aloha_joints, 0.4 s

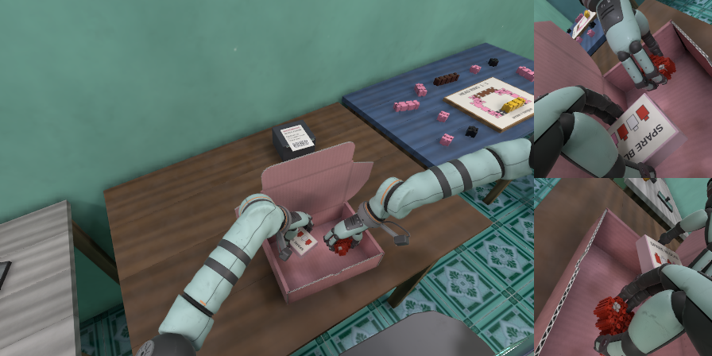R joints 62 54 -87 111 71 -37 18, 386 -83 84, -1 0 -100, 36 93 0, 38, tips 13 13 105, 18 64 105, 4 63 106. L joints 45 31 -49 95 85 -74 2, 444 18 115, 0 0 -100, -27 96 0, 54, tips 13 -5 105, 18 -72 106, 4 -73 105. Torso joints 351. Base. Camera 118 209 768, 62 -23 -75, -40 -91 -5
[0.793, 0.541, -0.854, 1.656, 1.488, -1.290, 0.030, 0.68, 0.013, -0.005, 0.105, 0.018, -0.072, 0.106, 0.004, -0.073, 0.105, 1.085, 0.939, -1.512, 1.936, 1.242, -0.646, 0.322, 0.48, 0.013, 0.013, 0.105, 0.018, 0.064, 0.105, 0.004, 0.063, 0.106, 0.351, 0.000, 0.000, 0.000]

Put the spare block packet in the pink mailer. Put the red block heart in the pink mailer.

[0.713, 0.418, -0.874, 1.452, 1.376, -1.155, -0.166, 0.49, 0.013, -0.019, 0.104, 0.018, -0.063, 0.105, 0.004, -0.068, 0.104, 0.998, 0.863, -1.534, 1.810, 1.167, -0.569, 0.244, 0.29, 0.014, 0.023, 0.103, 0.018, 0.057, 0.104, 0.003, 0.060, 0.105, 0.351, 0.000, 0.000, 0.000]
